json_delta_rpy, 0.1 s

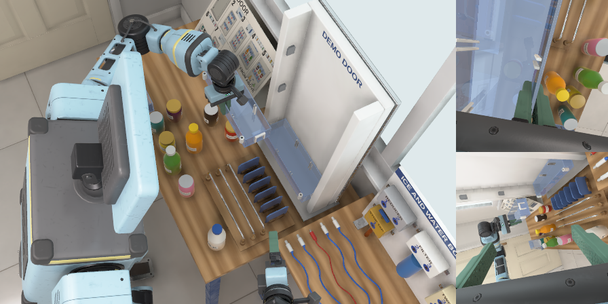R 474 -191 423, 19 87 -46, 6 -48 -88, 110. L 446 324 264, 3 -11 -99, -96 -29 0, 4. Base. Camera 253 -499 1712, 11 42 -90, 98 -18 4

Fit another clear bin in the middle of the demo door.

{"left": {"position": {"x": 6.7, "y": -20.2, "z": 9.1}, "grip": 0.00}}
